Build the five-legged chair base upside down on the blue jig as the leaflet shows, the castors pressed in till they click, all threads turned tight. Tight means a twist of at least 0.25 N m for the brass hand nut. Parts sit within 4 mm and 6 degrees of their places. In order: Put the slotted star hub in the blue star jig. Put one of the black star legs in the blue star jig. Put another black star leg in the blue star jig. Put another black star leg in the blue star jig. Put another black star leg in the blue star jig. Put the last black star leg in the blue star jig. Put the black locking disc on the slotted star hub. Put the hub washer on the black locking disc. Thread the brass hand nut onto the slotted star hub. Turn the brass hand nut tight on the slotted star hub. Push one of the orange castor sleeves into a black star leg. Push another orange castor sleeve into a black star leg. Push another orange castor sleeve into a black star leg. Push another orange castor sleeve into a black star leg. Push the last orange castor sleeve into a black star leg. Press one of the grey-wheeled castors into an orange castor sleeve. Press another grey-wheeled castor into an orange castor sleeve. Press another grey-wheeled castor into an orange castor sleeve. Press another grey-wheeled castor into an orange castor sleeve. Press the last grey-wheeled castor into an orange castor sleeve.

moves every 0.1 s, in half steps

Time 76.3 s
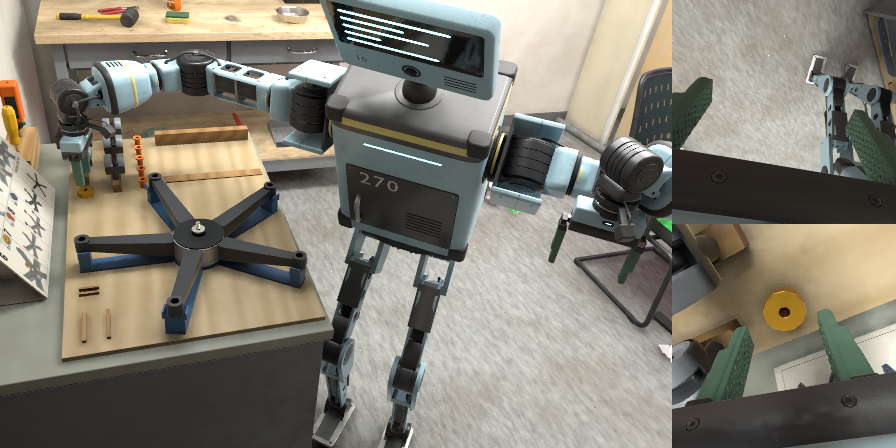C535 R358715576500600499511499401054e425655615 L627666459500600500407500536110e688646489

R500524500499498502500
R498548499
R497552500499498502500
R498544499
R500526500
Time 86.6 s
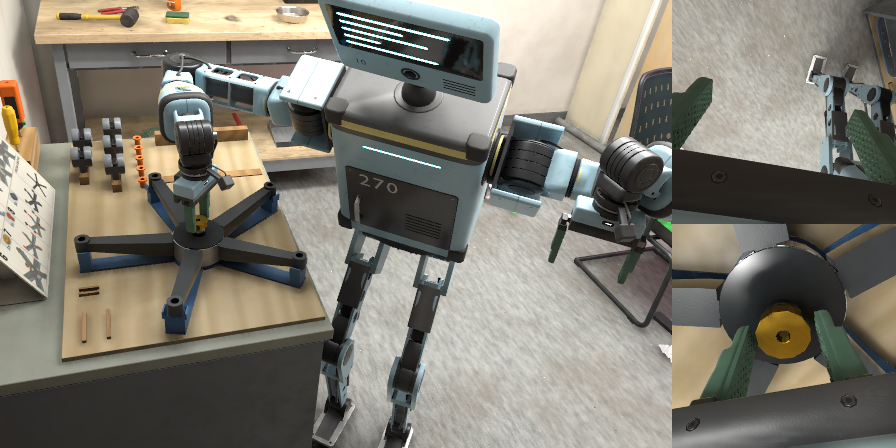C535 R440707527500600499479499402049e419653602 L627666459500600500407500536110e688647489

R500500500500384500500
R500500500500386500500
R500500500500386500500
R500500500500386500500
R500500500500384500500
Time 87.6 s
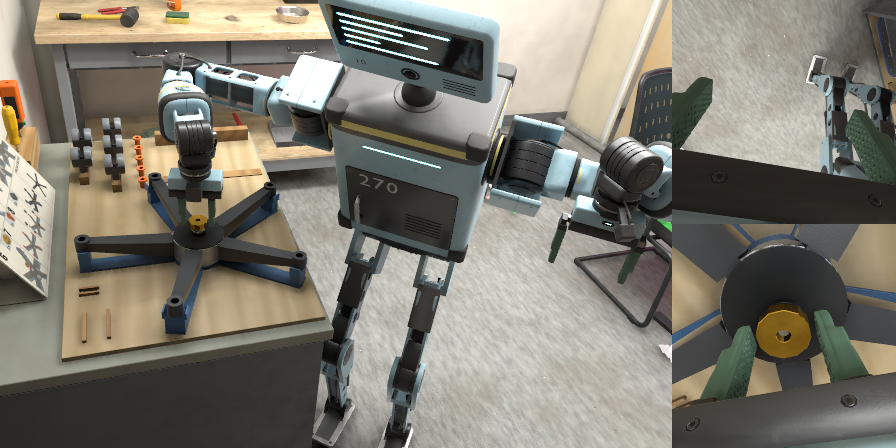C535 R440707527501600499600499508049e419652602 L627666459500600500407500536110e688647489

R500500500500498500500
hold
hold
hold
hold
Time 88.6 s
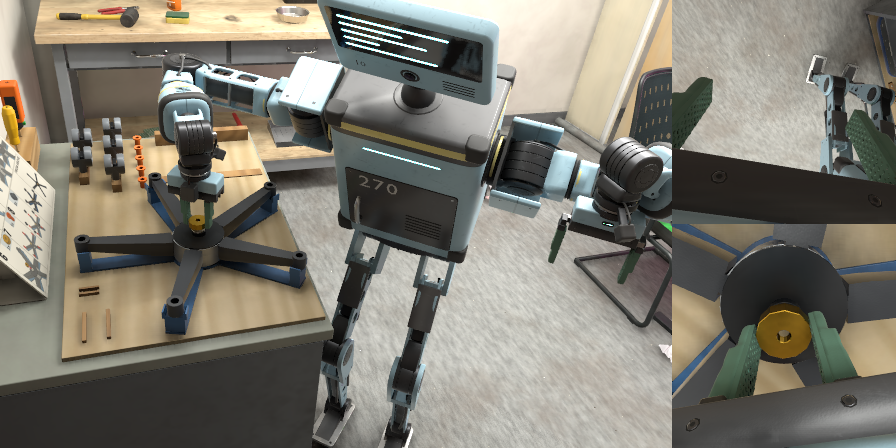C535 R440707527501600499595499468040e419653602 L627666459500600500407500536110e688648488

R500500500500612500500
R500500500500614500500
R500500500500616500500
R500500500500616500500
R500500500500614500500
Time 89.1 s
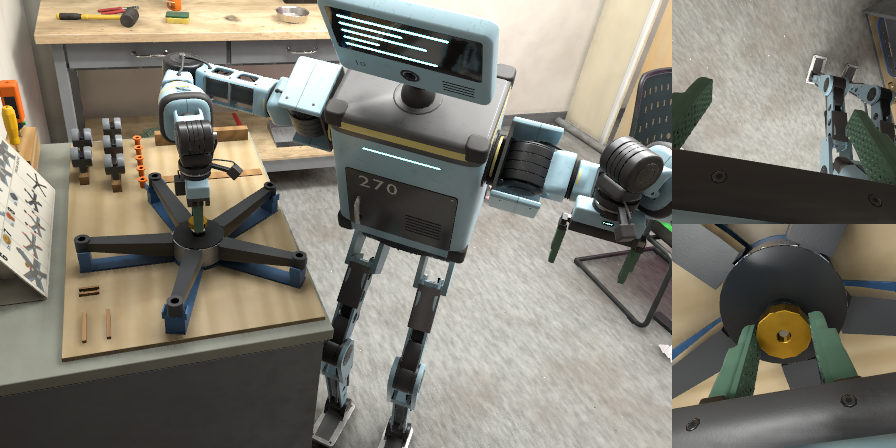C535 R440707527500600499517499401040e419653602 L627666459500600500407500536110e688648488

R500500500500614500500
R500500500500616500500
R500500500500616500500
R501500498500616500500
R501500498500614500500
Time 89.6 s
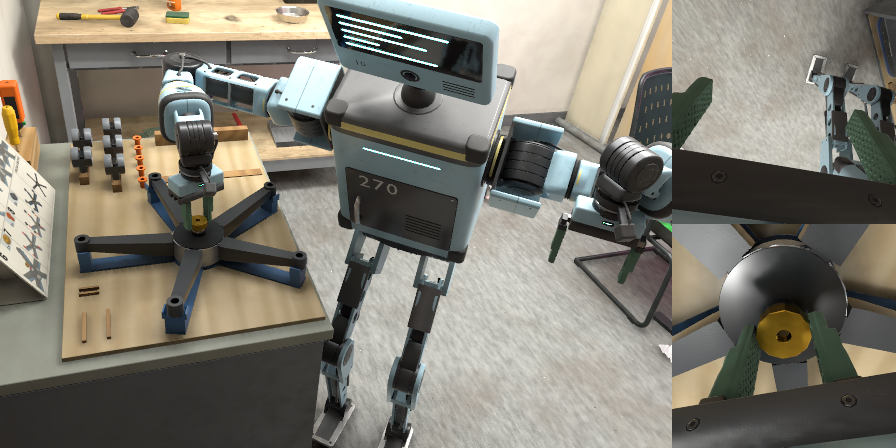C535 R440707527500600499420499440040e419653602 L627666459500600500407500536110e688648488

R501500498500614500500
R500500500500616500500
R500500500500616500500
R500500500500616500500
R498500499500614500500
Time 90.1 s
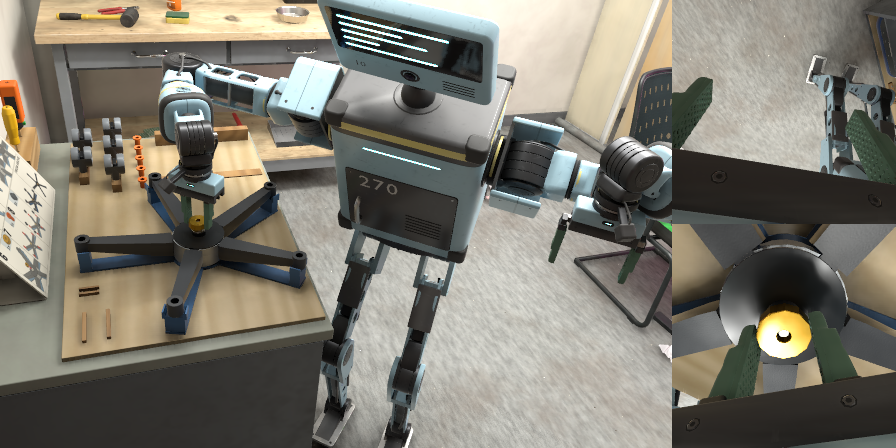C535 R440707527500600499410500543040e419653601 L627666459500600500407500536110e688648488

R498500499500614500500
R498500499500614500500
R498500499500614500500e499500502
R498500499500616500500
R498500499500614500500e499500502
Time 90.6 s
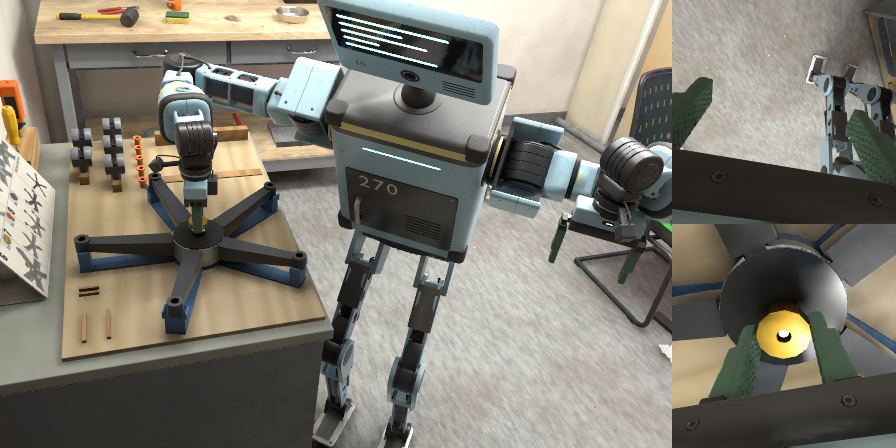C535 R440708527500600500496501600040e419653601 L627666459500600500407500536110e688648488

R498500499500614500500e499500502
R500500500500612500500e499500502
R500500500500594500500
R500500500500574500500
R500500500500542500500
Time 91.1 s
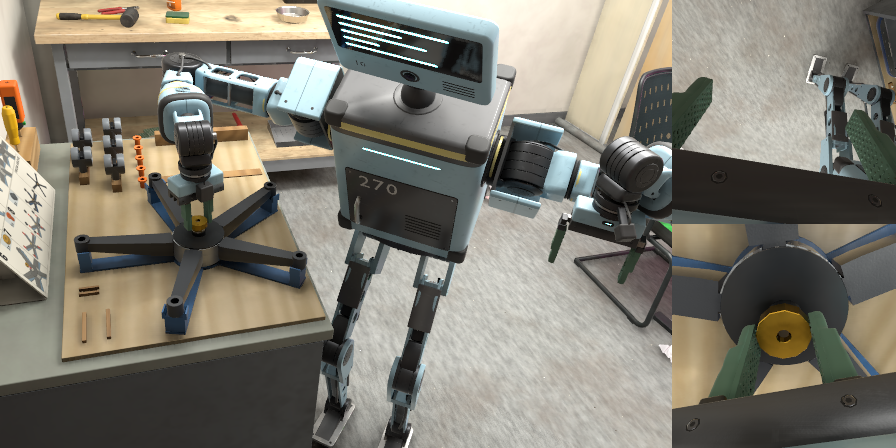C535 R440708527501600499578500563040e419653601 L627666459500600500407500536110e688648488

hold
hold
R500500500500500500510
R500500500500500500509
hold
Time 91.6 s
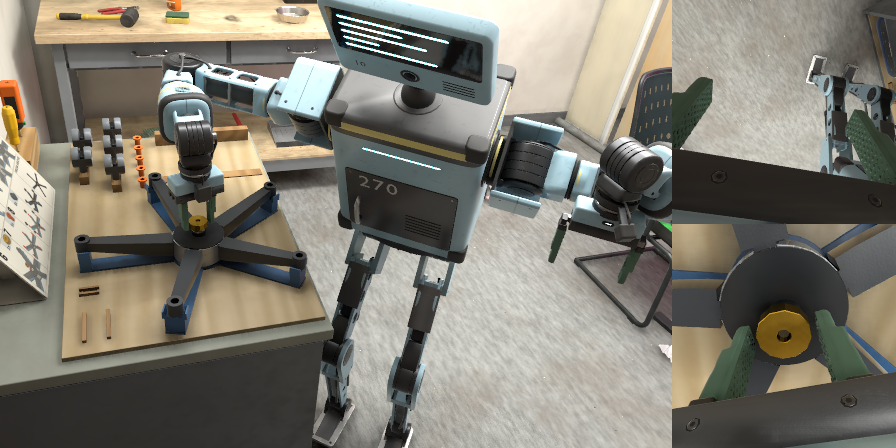C535 R440708527501600499582500558049e419653601 L627666459500600500407500536110e688648488

hold
R500500500500496500500
R500500500500470500500
R500500500500442500500
R500500500500414500500
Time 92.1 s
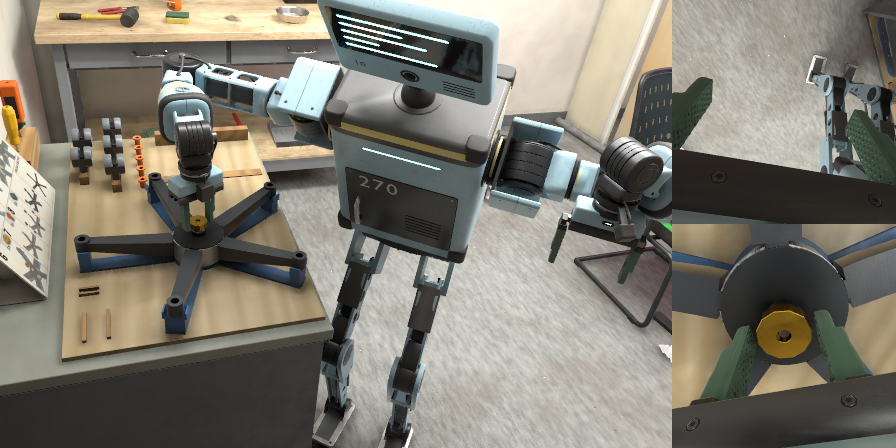C535 R440708527501600499567500575049e419653601 L627666459500600500407500536110e688648488

R500500500500394500500
R500500500500388500500
R500500500498386499500
R500500500498386499500
R499500502500384500500
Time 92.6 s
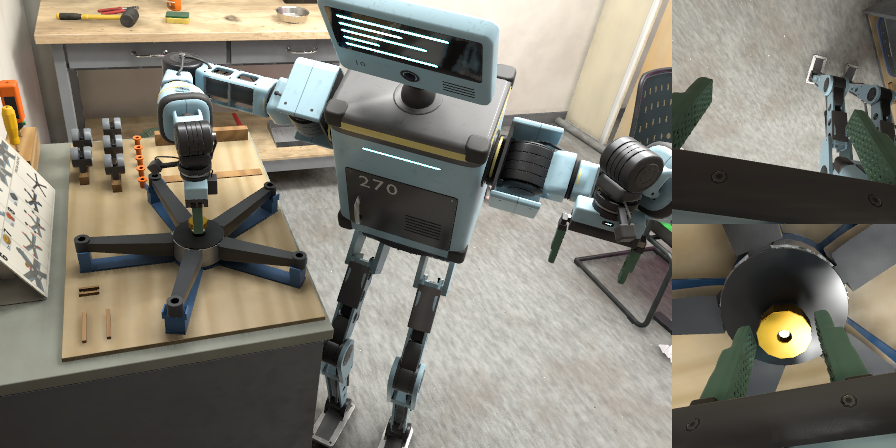C535 R440708527501600499469501595049e419652602 L627666459500600500407500536110e688648488

R500500500500384500500
R498500499500386500500
R500500500499386502500
R500500500499384502500
R500500500500386500500
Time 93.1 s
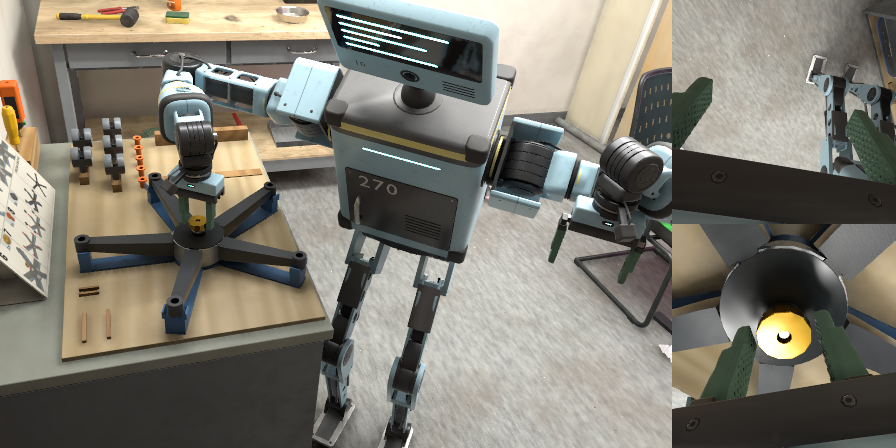C535 R440708527500600499401500516049e419652601 L627666459500600500407500536110e688648488

R500500500500386500500
R500500500500386500500
R500500500500386500500
R500500500500386500500
R500500500500386500500
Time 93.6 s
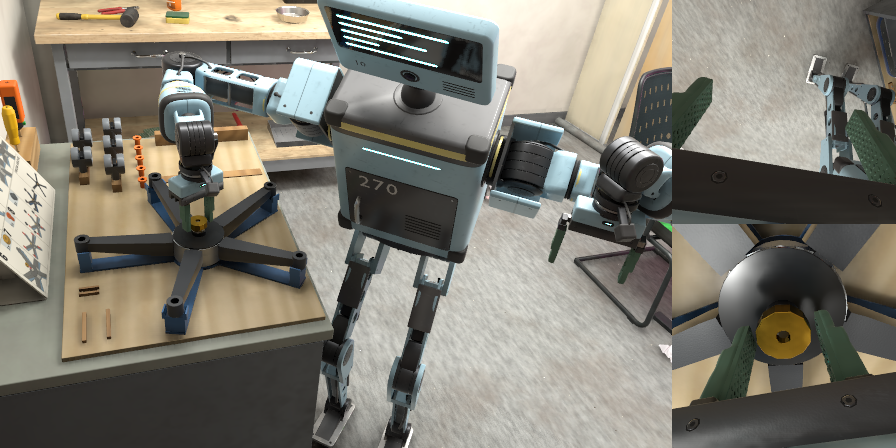C535 R440708527500600499440499420049e419652601 L627666459500600500407500536110e688648488

R500500500500386500500
R500500500500386500500
R500500500500386500500
R500500500501384498500
R500500500501384498500
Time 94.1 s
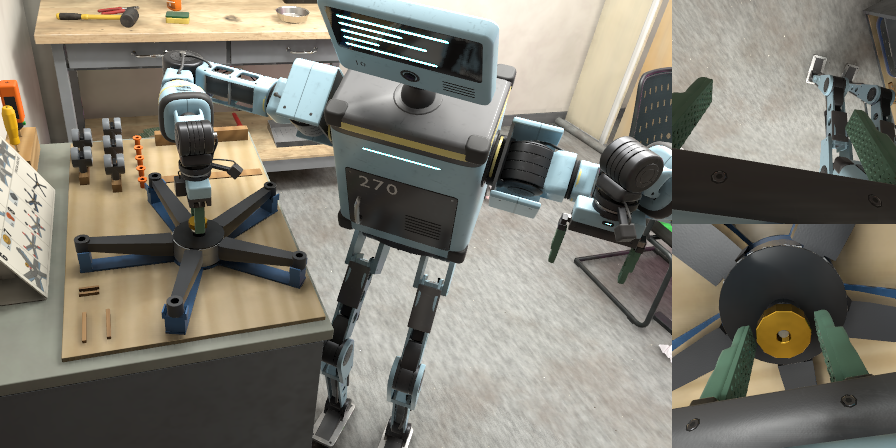C535 R440708527500600499543499410049e419651602 L627666459500600500407500536110e688648488

R500500500500384500500e497506500
R500500500499386502500
R501500498500390500500
R500500500500406500500
R500500500500426500482
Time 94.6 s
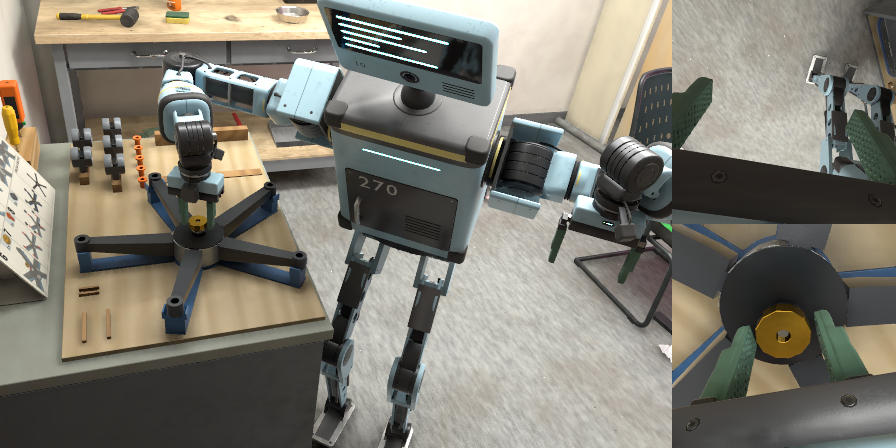C535 R440708527501600499600499490049e419652602 L627666459500600500407500536110e688648488

R500500500500458500500
R500500500500486500500
hold
R500500500500506500500
R500500500500528500500
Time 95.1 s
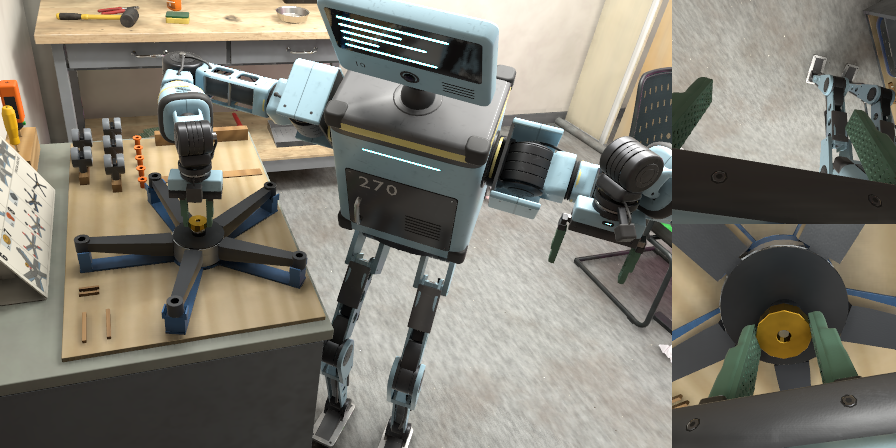C535 R440708527501600499600499508040e419652602 L627666459500600500407500536110e688648488

R500500500500554500500
R500500500500580500500
R500500500500598500500
R500500500500606500500
R500500500500606500500
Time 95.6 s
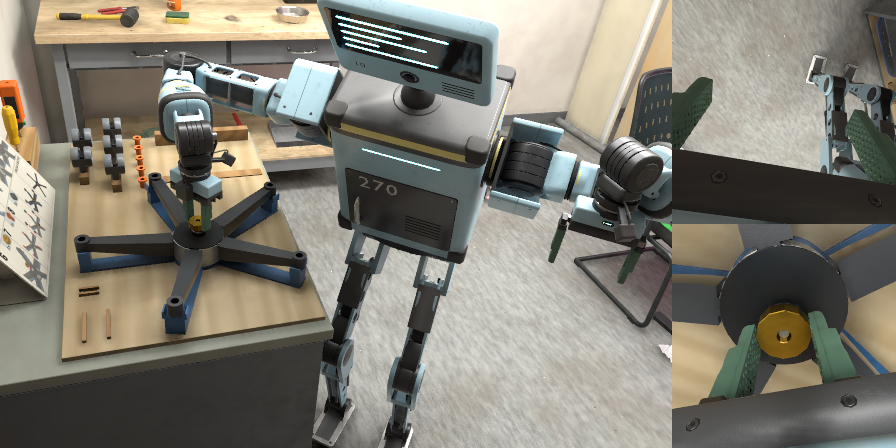C535 R440708527500600499577499436040e419652602 L627666459500600500407500536110e688648488

R500500500500606500500
R500500500500606500500
R500500500500606500500
R500500500500606500500
R500500500500606500500
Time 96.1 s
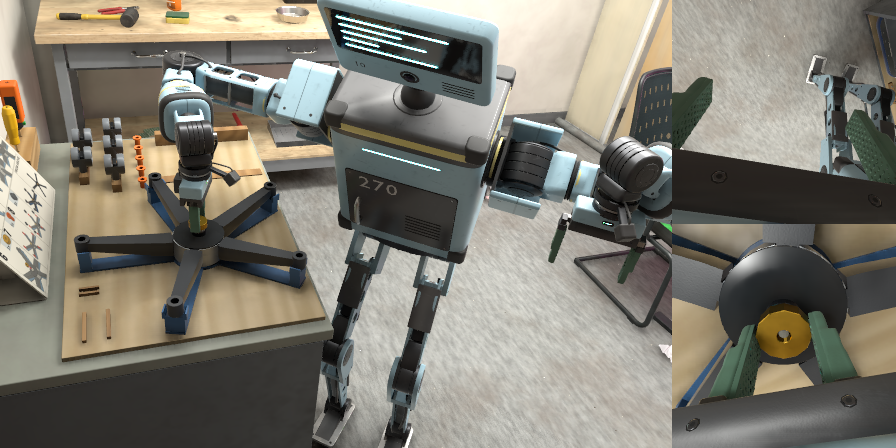C535 R440708527500600499487499401040e419652602 L627666459500600500407500536110e688648488

R500500500500606500500
R500500500500608500500
R501500498500608500500
R501500498500606500500
R500500500500606500500
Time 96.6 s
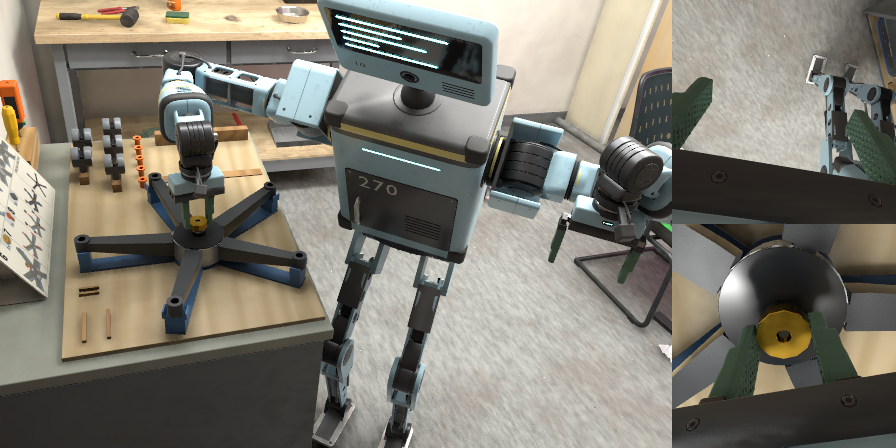C535 R440708527500600499409499458040e419652601 L627666459500600500407500536110e688648488

R500500500500608500500
R500500500500606500500
R500500500500606500500
R500500500500606500500
R500500500500608500500e497506500
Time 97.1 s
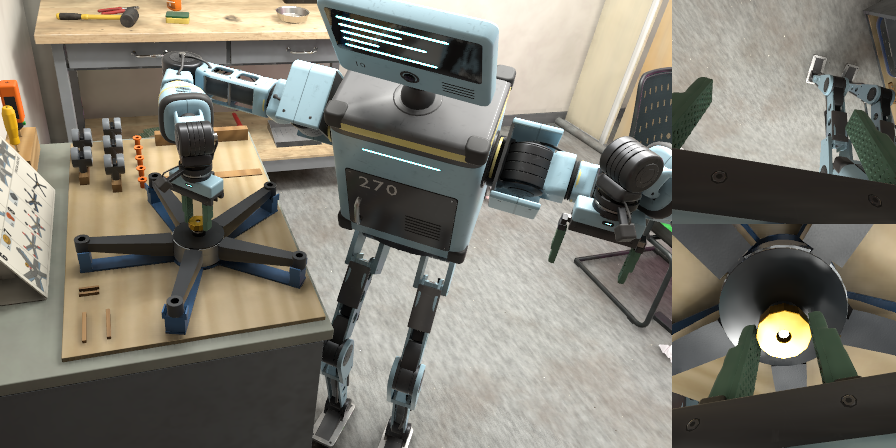C535 R440708527500600499417500555040e419652601 L627666459500600500407500536110e688648488

R498500499500608500500
R498500499500606500500
R498500499500606500500
R500500500500608500500
R500500500500608500500
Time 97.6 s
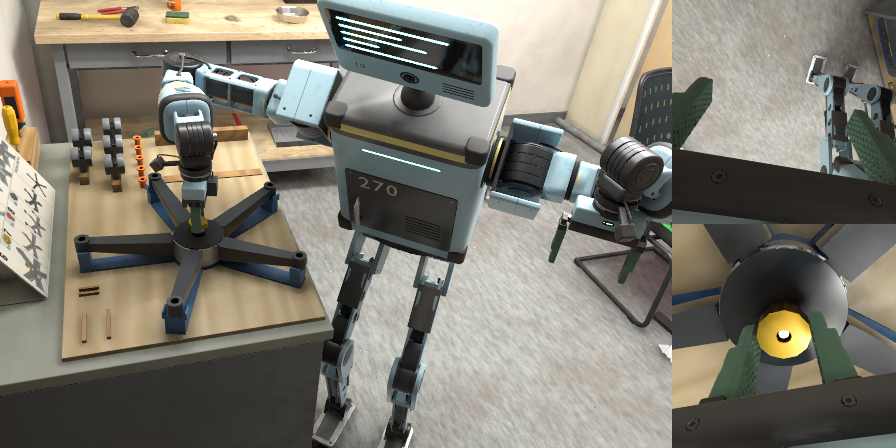C535 R440708527501600499503501600040e419652601 L627666459500600500407500536110e688648488

R500500500500606500500
R500500500500604500500
R500500500500588500500
R500500500500568500500
R500500500500538500500
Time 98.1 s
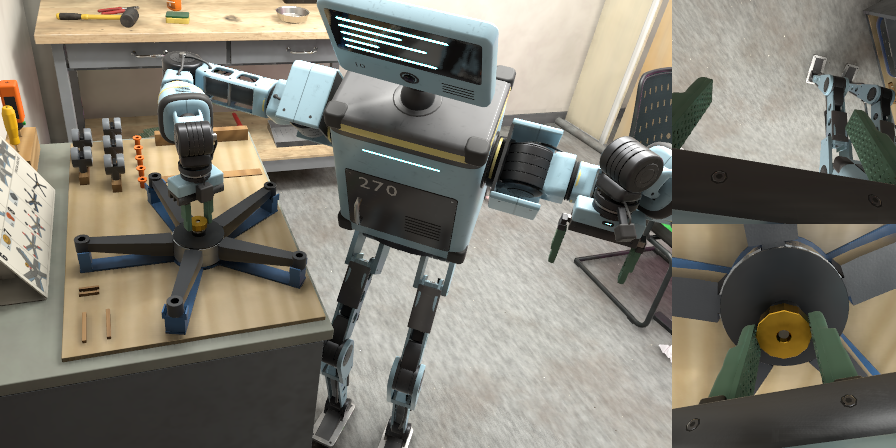C535 R440708527501600499578500562040e419652602 L627666459500600500407500536110e688648488

R500500500500514500500
hold
hold
R500500500500500500510
R500500500500500500509
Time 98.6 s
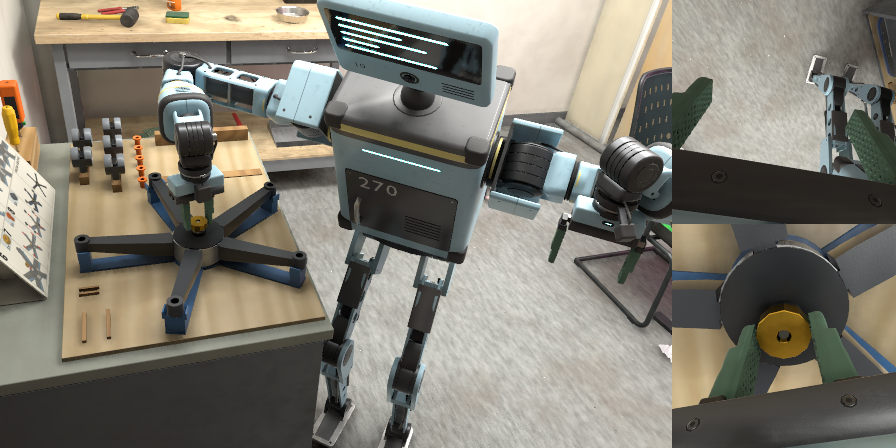C535 R440708527501600499582500557043e419652602 L627666459500600500407500536110e688648488

hold
hold
R500500500500494500500
R500500500500470500500
R500500500500442500500
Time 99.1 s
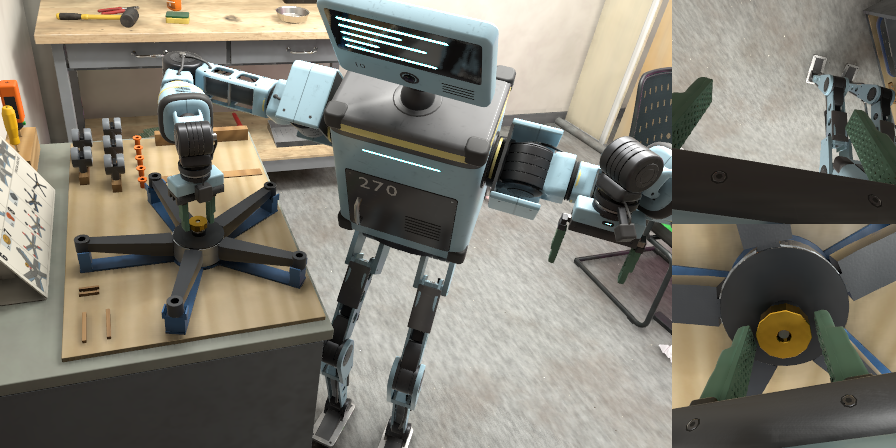C535 R440708527501600499576500565049e419652602 L627666459500600500407500536110e688648488

R500500500500414500500
R500500500500394500500
R500500500500386500500
R500500500498386499500
R500500500498386499500
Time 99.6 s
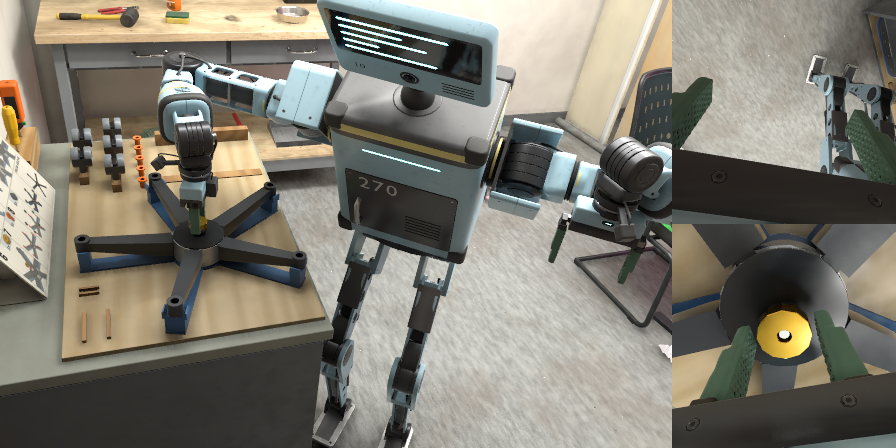C535 R440708527501600499490501599049e419652601 L627666459500600500407500536110e688648488

R500500500500386500500
R500500500500384500500
R498500499500386500500
R500500500499386502500
R500500500497386500500
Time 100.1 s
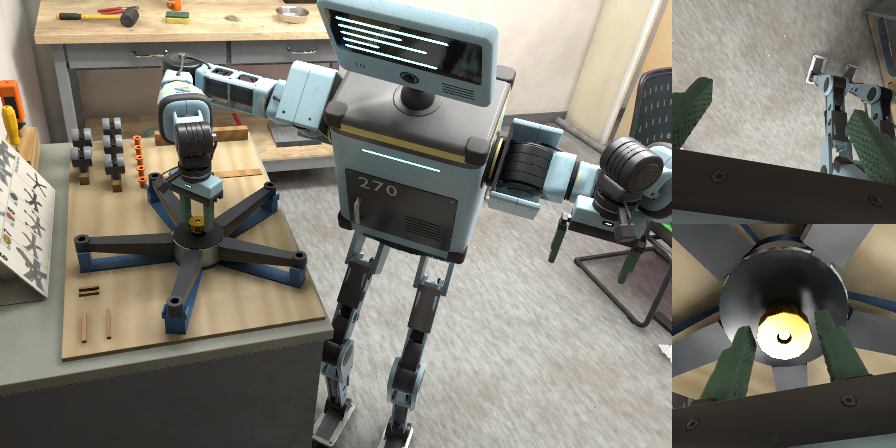C535 R440708527500600500407500537049e419652601 L627666459500600500407500536110e688648488

R500500500500386500500
R500500500500384500500
R500500500500386500500
R500500500500386500500
R500500500500386500500
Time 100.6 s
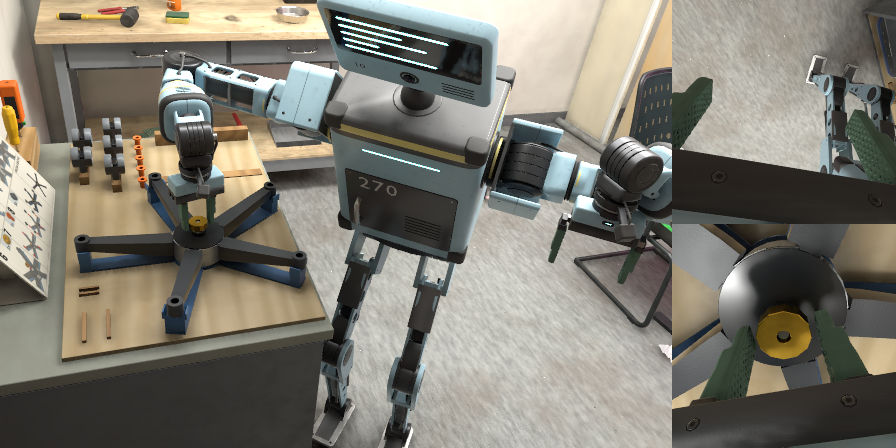C535 R440708527500600499424499435049e419652601 L627666459500600500407500536110e688648488

R500500500500384500500
R500500500500386500500
R500500500500386500500
R500500500500386500500e499504502
R500500500500386500500
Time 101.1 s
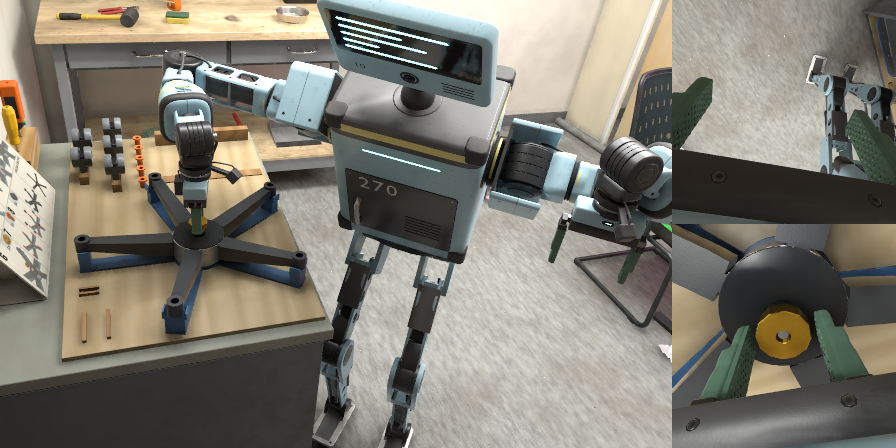C535 R440708527500600499523499403049e419652602 L627666459500600500407500536110e688648488

R500500500500386500500
R500500500500386500500
R500500500500384500500
R500500500500388500500
R500500500500406500500
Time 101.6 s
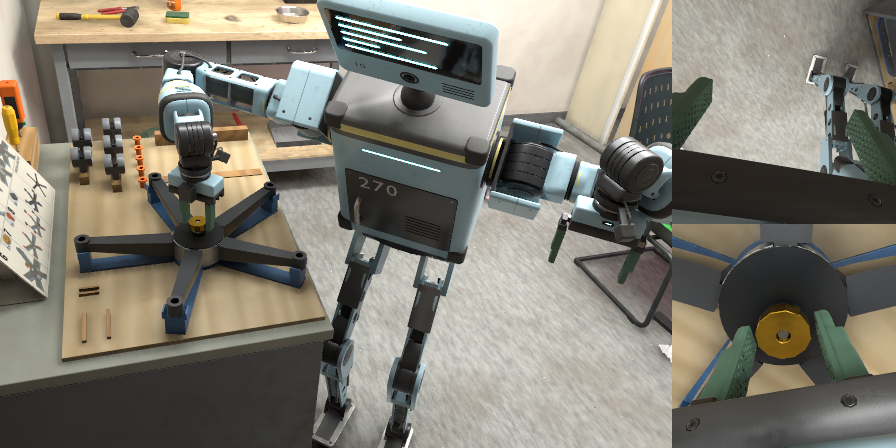C535 R440708527501600499597499474049e419651602 L627666459500600500407500536110e688648488

R500500500500426500482
R500500500500460500500
R500500500500488500500
hold
R500500500500504500500
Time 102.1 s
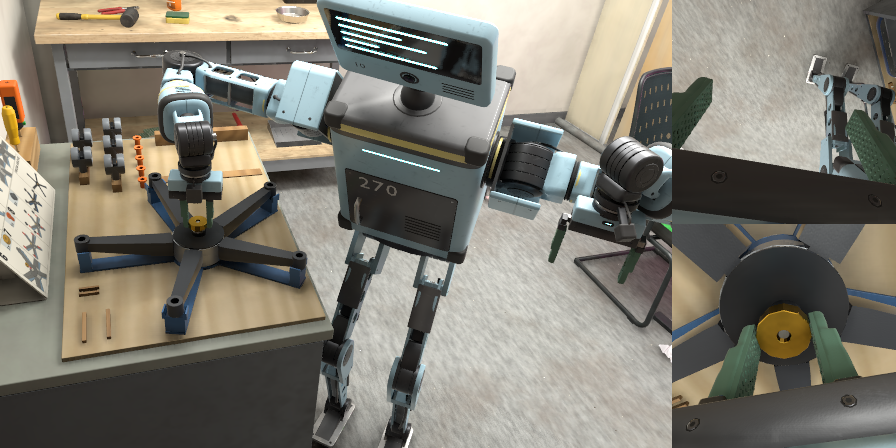C535 R440708527501600499600499509040e419651602 L627666459500600500407500536110e688648488

R500500500500528500500
R500500500500558500500
R500500500500588500500
R500500500500606500500
R500500500500612500500
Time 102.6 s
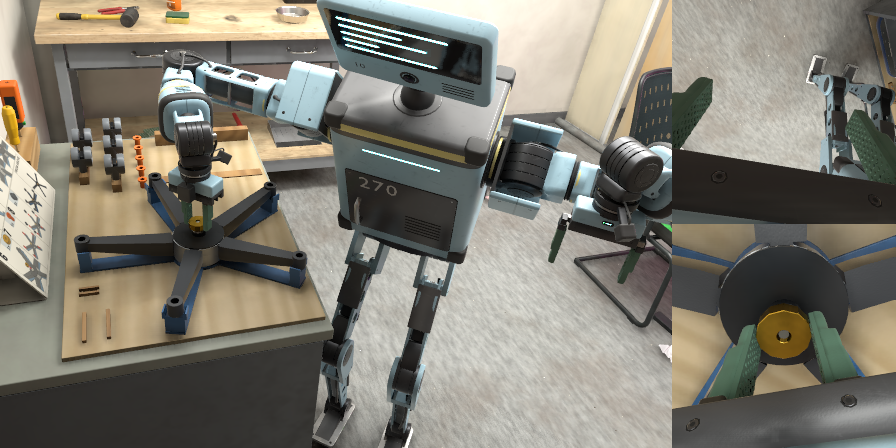C535 R440708527501600498586499450040e419651602 L627666459500600500407500536110e688648488

R500500500500614500500
R500500500500616500500
R500500500501614498500
R500500500501614498500
R500500500500616500500
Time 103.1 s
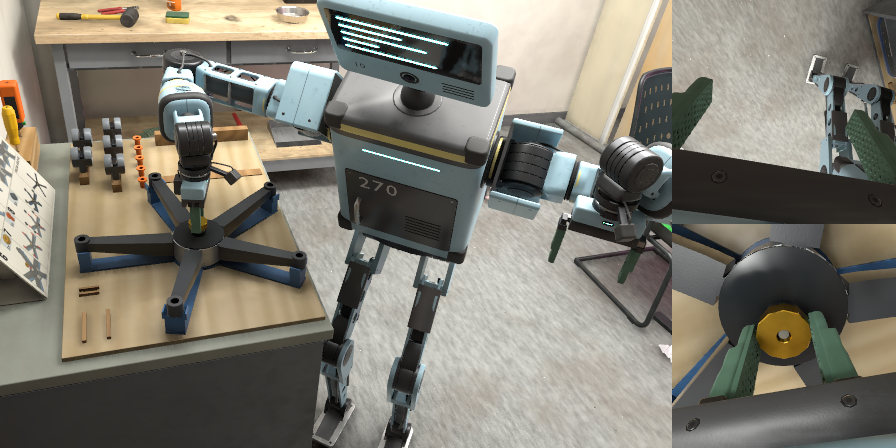C535 R440708527501600498495498400040e419651602 L627666459500600500407500536110e688648488

R500500500502614501500e497512498
R500500500500614500500
R501500498500614500500
R501500498501614498500
R501500498501616498500
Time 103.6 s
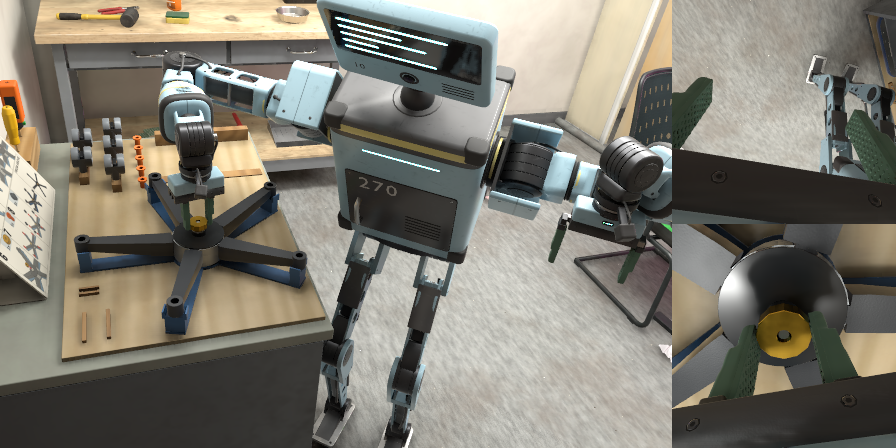C535 R440708527500600499409500458040e419652601 L627666459500600500407500536110e688648488

R501500498500616500500
R500500500500616500500
R500500500500614500500
R498500499500614500500
R498500499500614500500
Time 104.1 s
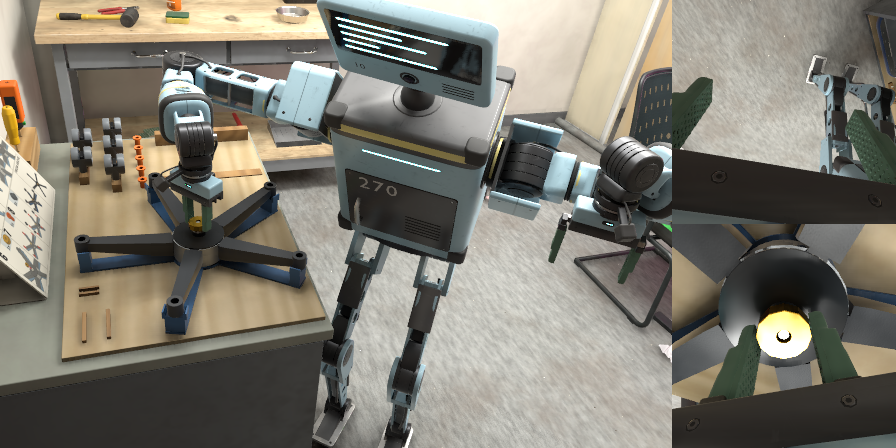C535 R440708527500600499421501561040e419652601 L627666459500600500407500536110e688648488

R498500499500616500500
R498500499500614500500
R498500499500614500500
R498500499500614500500
R500500500500616500500
